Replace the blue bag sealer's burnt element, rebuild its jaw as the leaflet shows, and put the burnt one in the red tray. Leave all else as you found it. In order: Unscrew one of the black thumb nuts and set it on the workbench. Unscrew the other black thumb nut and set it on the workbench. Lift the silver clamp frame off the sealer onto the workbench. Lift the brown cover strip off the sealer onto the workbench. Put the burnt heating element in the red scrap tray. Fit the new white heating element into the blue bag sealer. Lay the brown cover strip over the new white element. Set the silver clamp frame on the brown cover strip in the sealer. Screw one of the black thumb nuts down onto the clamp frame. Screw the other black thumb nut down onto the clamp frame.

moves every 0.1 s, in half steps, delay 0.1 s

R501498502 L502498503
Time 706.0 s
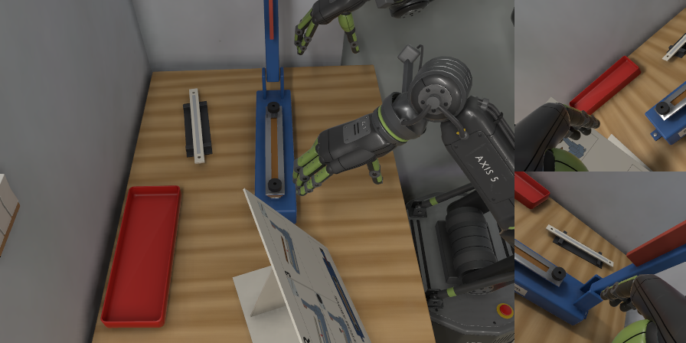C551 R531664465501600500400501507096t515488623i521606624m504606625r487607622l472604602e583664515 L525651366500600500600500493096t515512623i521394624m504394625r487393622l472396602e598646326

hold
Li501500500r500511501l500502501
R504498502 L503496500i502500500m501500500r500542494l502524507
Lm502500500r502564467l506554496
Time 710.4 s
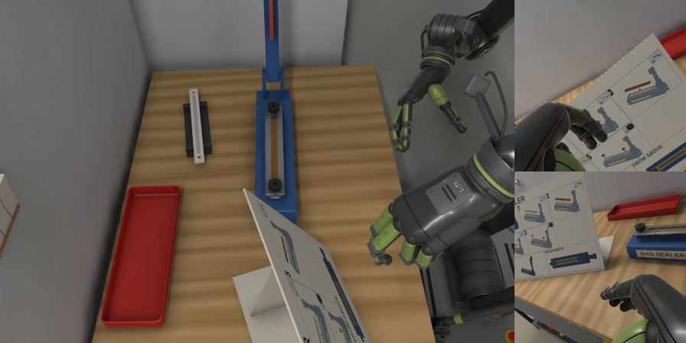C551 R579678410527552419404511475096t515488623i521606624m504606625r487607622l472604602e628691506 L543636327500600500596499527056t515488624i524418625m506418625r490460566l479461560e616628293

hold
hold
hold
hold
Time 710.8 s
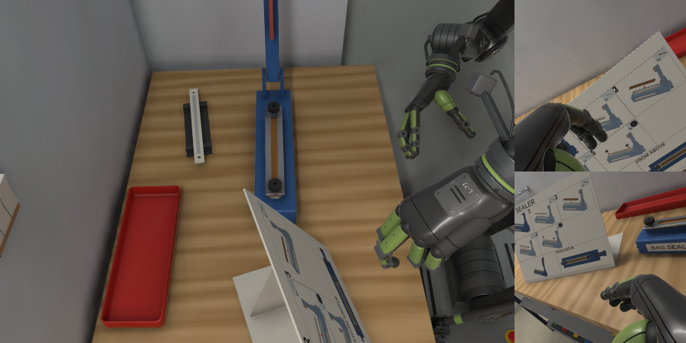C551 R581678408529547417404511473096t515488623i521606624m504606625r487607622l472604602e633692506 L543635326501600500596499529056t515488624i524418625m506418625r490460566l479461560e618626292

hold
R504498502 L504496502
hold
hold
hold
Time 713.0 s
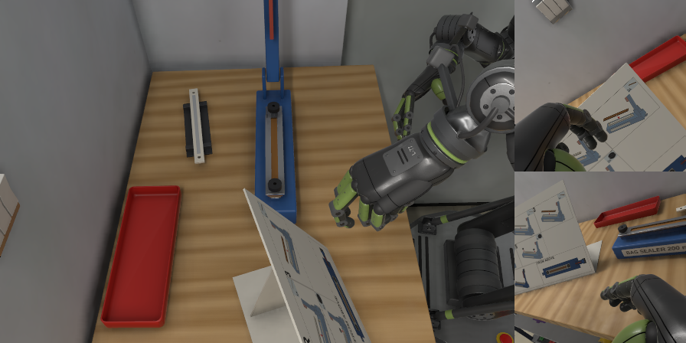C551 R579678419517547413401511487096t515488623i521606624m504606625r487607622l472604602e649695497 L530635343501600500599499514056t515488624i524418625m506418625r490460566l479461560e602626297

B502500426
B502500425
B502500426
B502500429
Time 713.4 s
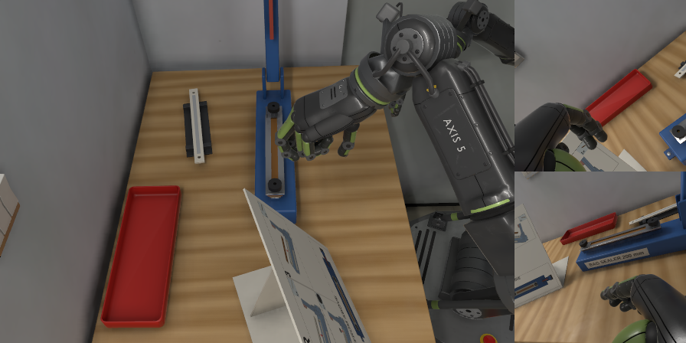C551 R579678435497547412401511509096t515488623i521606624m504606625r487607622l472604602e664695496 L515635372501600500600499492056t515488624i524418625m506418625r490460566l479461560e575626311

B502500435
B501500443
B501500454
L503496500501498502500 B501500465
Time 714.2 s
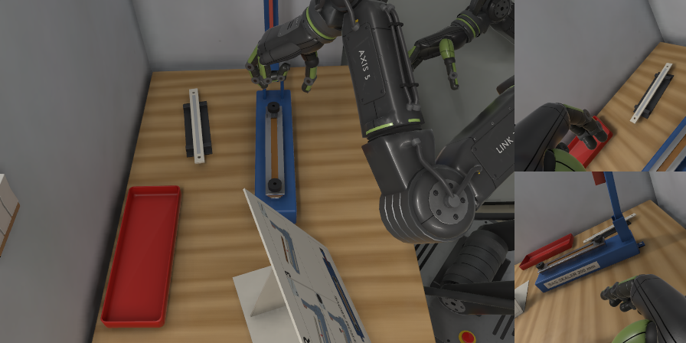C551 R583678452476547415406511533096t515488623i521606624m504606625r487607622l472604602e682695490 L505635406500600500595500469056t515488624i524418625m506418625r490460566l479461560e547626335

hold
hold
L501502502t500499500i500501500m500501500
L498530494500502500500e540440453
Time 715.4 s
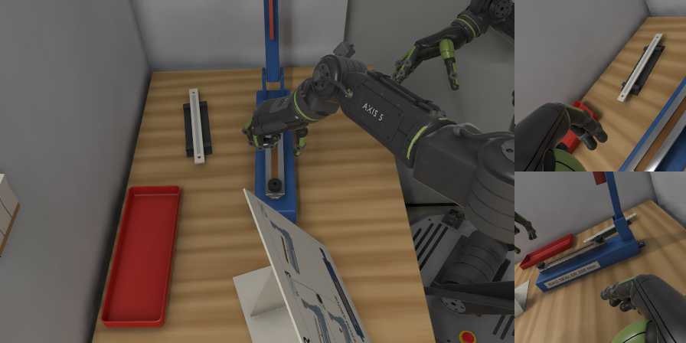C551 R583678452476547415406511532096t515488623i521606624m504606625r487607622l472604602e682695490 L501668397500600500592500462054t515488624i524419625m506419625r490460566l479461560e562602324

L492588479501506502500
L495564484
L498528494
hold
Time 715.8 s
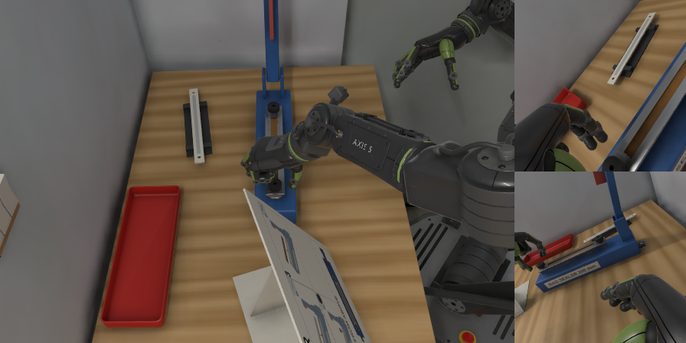C551 R583678451476547415406511532096t515488623i521606624m504606625r487607622l472604602e682695490 L499684393500600500591500459054t515488624i524419625m506419625r490460566l479461560e560604324

hold
hold
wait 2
L500496500
L500496503
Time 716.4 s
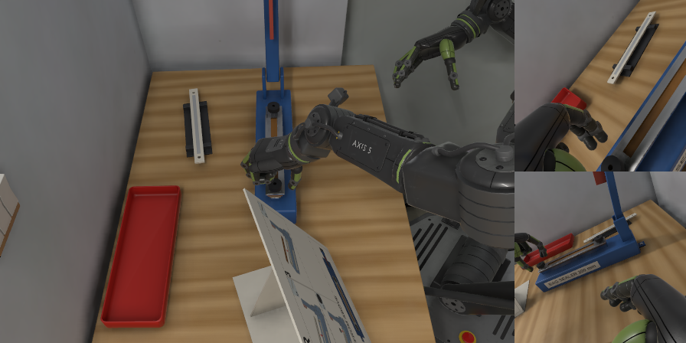C551 R583678452476547415406511532096t515488623i521606624m504606625r487607622l472604602e682695490 L499684393500600500591500459054t515488624i524419625m506419625r490460566l479461560e560605324

hold
L501498502
hold
L503500500t500495500i500505500m500505500
L503508500
L501516502t500495500i500505500
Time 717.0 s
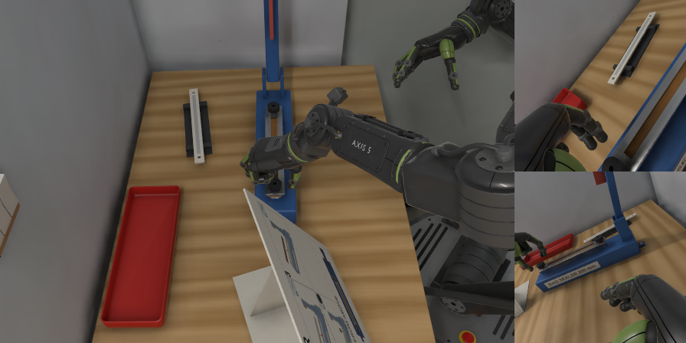C551 R583678452476547415406511532096t515488623i521606624m504606625r487607622l472604602e682695490 L499684393500600500591500459052t515487624i524419625m506420625r490460566l479461560e560605324

L500518500t500496500i500505500m500505500
L500512500t500496500i500505500
L501506502i500505500m500504500
Lt500496500i500505500m500504500
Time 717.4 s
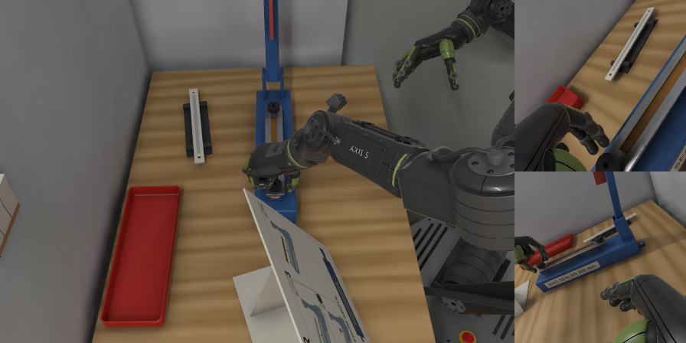C551 R583678452476547415406511532096t515488623i521606624m504606625r487607622l472604602e682695490 L499688393500600500591500459040t515481624i524426625m506426625r490460566l479461560e559607325

L503500500t500496500i500505500m501504500
Lt500496500i500505500m501504500
Lt500496500i500505500m500504500
Lt499496500i500505500m500505500
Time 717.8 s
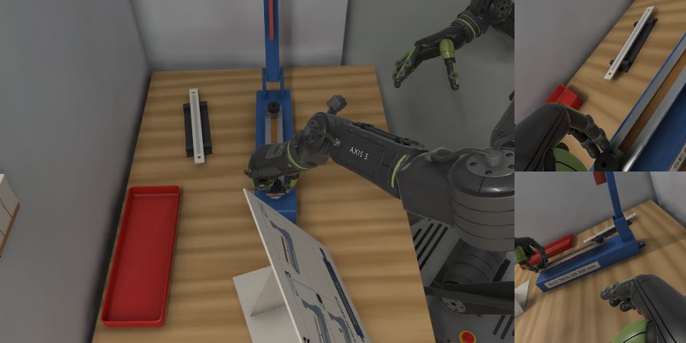C551 R583678452476547415406511532096t515488623i521606624m504606625r487607622l472604602e682695490 L499688393500600500591500459030t516477624i524432625m507431625r490460566l479461560e559607325

Lt499496500i500505500m500505500
Lt500496500i500500499m500505500
Lt500498500i500499499m500505500
L504498502499492498500i500503500m500501500
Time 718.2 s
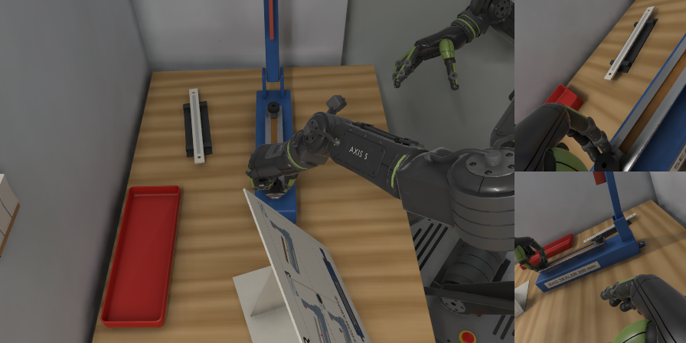C551 R583678452476547415406511532096t515488623i521606624m504606625r487607622l472604602e682695490 L499688393500600500591500459023t515473625i524435626m507436625r490460566l479461560e559607325

L504498502499452498500t501487496i499510498m500505497r500499498l500500499
L501498502499412498500t502482494i498513497m499507496r500500497l501500497
L500498503498394501500t503480494i498513496m499510496
L498496501498388501500t504478493i497513496m499510496r500500497
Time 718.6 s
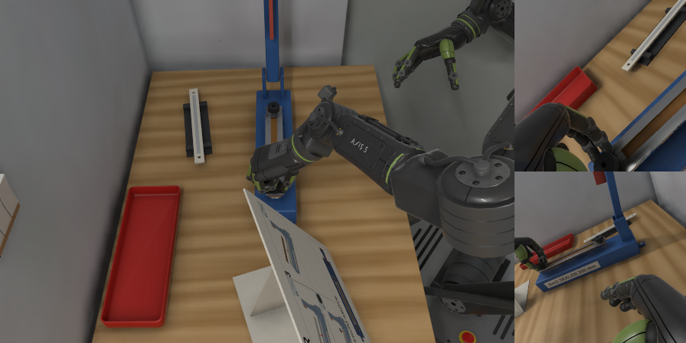C551 R583678452476547415406511532096t515488623i521606624m504606625r487607622l472604602e682695490 L499688393501600500600499491019t513471624i524436626m506437625r490460565l479461559e556613326

L498496501498386501500t505475491i497514495m500510496r500500497l501500497e446598569
L498496501498394501500t506471489i497515495m500511495
L500496503497434502500t506470488r500500497
L501496502498474501500t508470488r500500497l500500498
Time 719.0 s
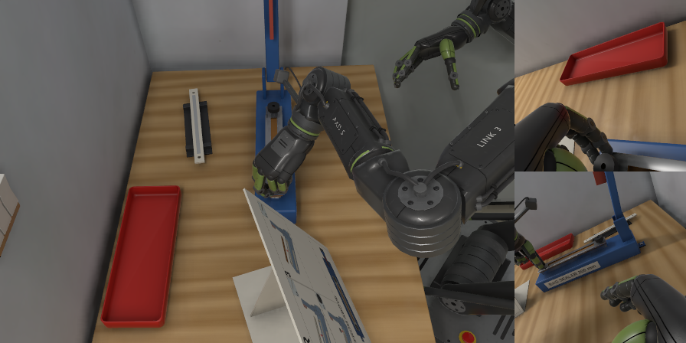C551 R583678452476547415406511532096t515488623i521606624m504606625r487607622l472604602e682695490 L499689393500600501576499565018t512471624i523438625m506439624r490460561l479461555e546633338

Ll500500498
L498496501
Lt506478492i498512496m499509496r500499499l500499499
Lt502492498i499504499m500503499r500499500l500500501
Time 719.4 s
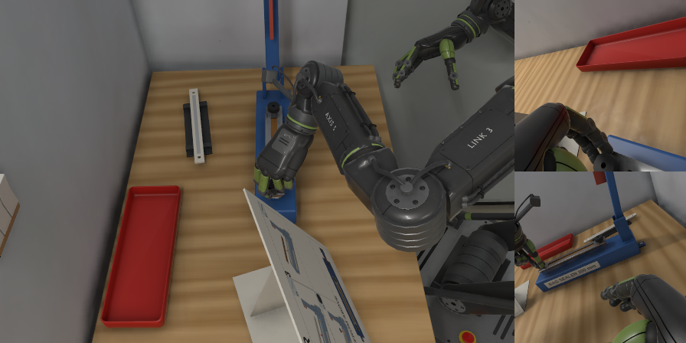C551 R583678451476547415406511532096t515488623i521606624m504606625r487607622l472604602e682695490 L499689393500600500568500574018t513471624i524437626m506439624r491460558l479461553e544636341

Lt500501500i500499500m500499500r500500501
Lt500503500i500497500m501497500
Lt500504500i500495500m500495500
Lt502515500i500482500m500482500r500500502l500500502
Lt503518500m500481500l500500503
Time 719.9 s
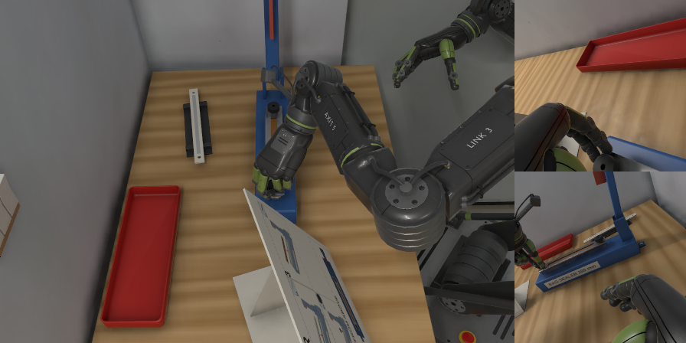C551 R583678452476547415406511532096t515488623i521606624m504606625r487607622l472604602e682695490 L499688393500600500568500574025t512475624i524435626m506435625r491460559l479461554e544636341

Lt502511500m500487500r499499504l500500503
Lt501503500r499499504l500500504
L503496500l500500502
Lr500500502l500500502
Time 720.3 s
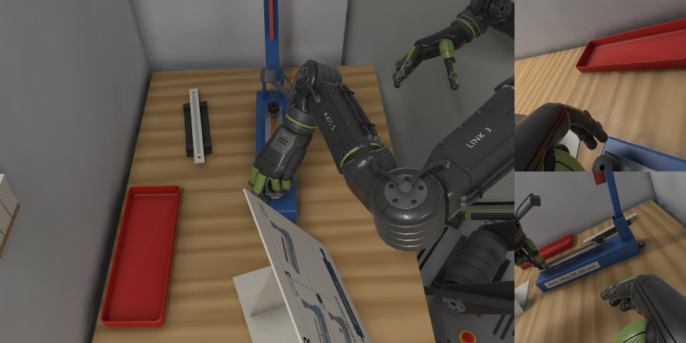C551 R583678452476547415406511532096t515488623i521606624m504606625r487607622l472604602e682695490 L499688393500600500568500574056t514489624i524418626m506418625r490460563l478461557e544636341

Lr500500502
hold
Lr500500501
L502498499
hold
L500500500500502500500
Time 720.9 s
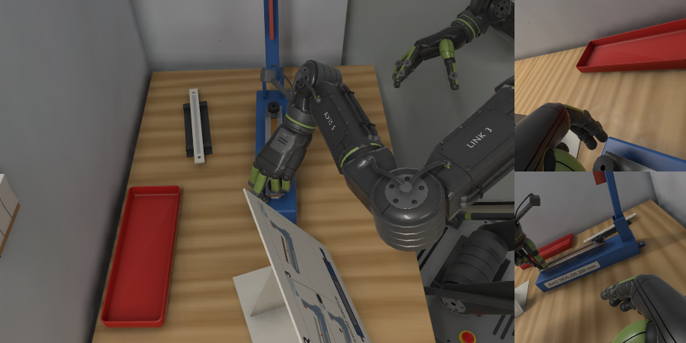C551 R583678452476547415406511532096t515488623i521606624m504606625r487607622l472604602e682695490 L499688393500600500568500574055t514488624i524418626m506418625r490460566l478461559e544636341

L494500499500516500500
L486498498500530500500
L482496496500538500500
L480498492500538500500
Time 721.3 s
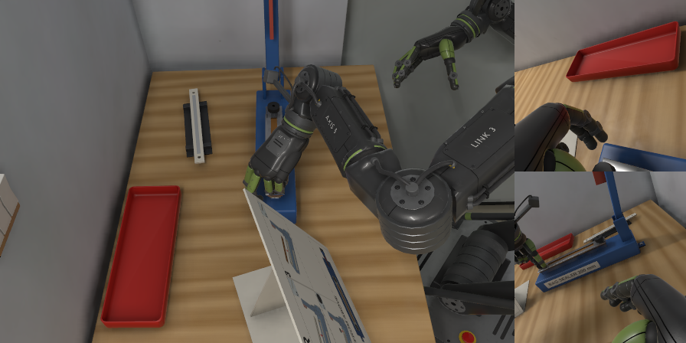C551 R583678452476547415406511532096t515488623i521606624m504606625r487607622l472604602e682695490 L496689393500600500578500563055t515488624i524418626m506418625r490460566l478461559e545634339

L477498499500536500500
L472496506500534503500
L471496504500532503500t501494500
L473498497500532500500t500491500
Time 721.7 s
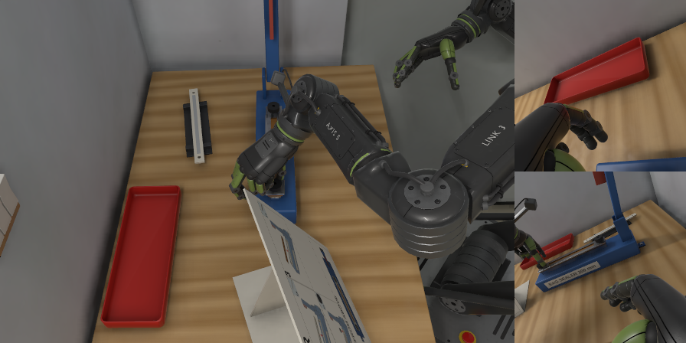C551 R583678452476547415406511533096t515488623i521606624m504606625r487607622l472604602e682695490 L491688393500600500592500539062t516495624i524418626m506418625r490460566l478461559e548629335

L480498492500532500500t498489500
L487498485501532502500t495488500i500501500
L499498481501530502500t493491500
L509498479498526501500t489493500
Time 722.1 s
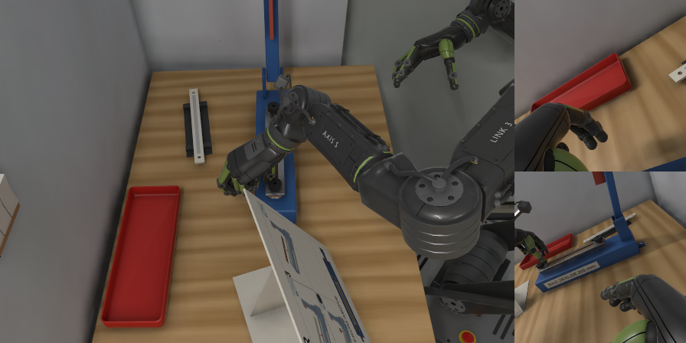C551 R583678452476547415406511533096t515488623i521606624m504606625r487607622l472604602e682695490 L487688393500600501599500517051t523484624i524418626m506418625r490460566l478461559e550625332

L521500485497518500500t489500500
L527500490t492505500
L527500500t495509500
L526500508t499511500
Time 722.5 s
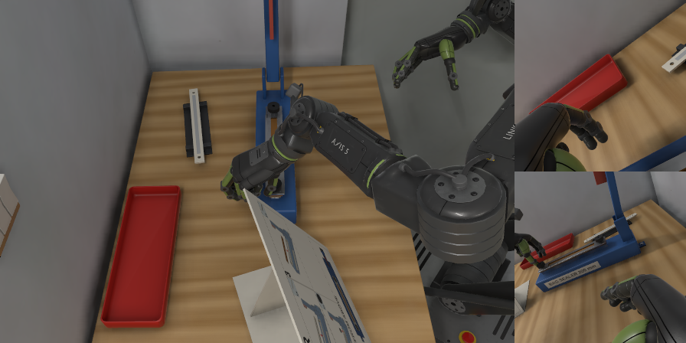C551 R583678451476547415406511532096t515488623i521606624m504606625r487607622l472604602e682695490 L490688389500600499600500506045t510479624i524419626m506418625r490460566l478461559e553619328

L519498516t502509500
L512498523t505509501
L503496528t507507501
L496496528t509503501
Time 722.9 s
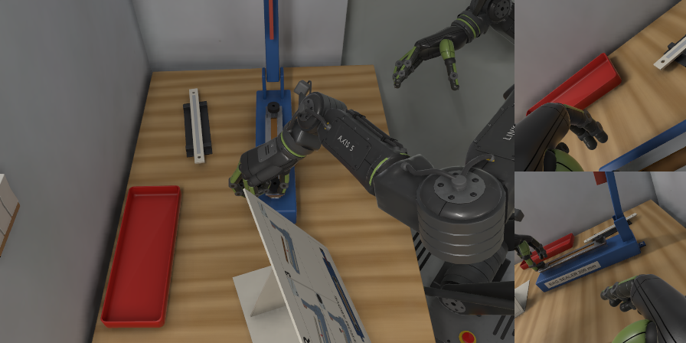C551 R583678451476547415406511532096t515488623i521606624m504606625r487607622l472604602e682695490 L493688392500600499600500506057t506490624i524419626m506418625r490460566l478461559e553619328

L486496522t511499501
L479498515t510494501
L475498503501498502500t508491501
L475496493t504488500
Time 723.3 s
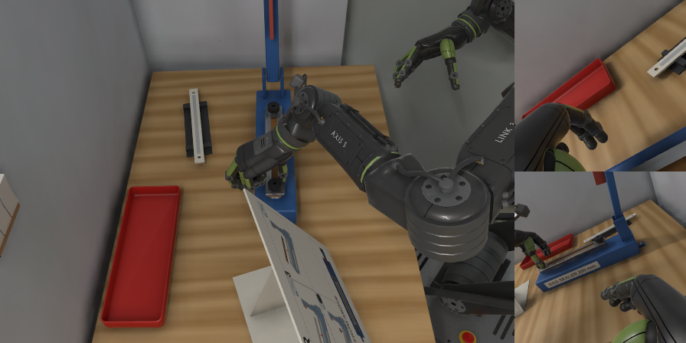C551 R583678452476547415406511533096t515488623i521606624m504606625r487607622l472604602e682695490 L491688396501600499600499506064t518497624i524419626m506418625r490460566l478461559e551623331

L481496484t500487500
L488496479t496488499
L494496482t493491499
L499498488t490496500
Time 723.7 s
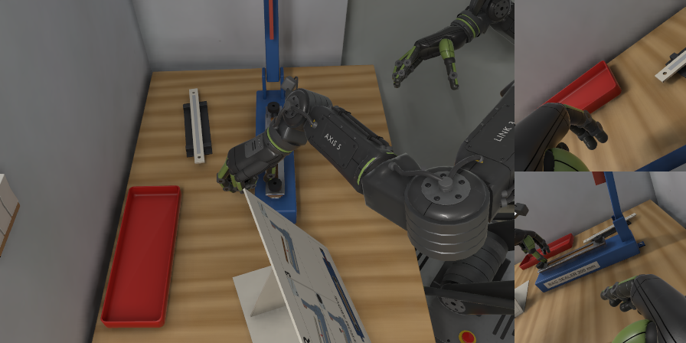C551 R583678452476547415406511533096t515488623i521606624m504606625r487607622l472604602e682695490 L487688394500600500600500507050t525484624i524419626m506418625r490460566l478461559e551623331

Lt489500500
Lt490503500
Lt491505500
Lt493508500
